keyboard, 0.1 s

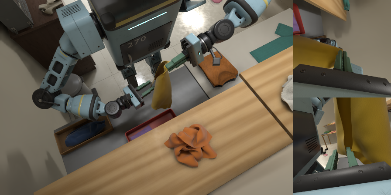R -27 783 375, 81 2 58, 58 -1 -81, 26. L 50 560 341, -84 26 -48, -35 -93 10, 2. Base. Camera 1045, -5 93 37, 100 6 0

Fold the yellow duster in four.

R> x5
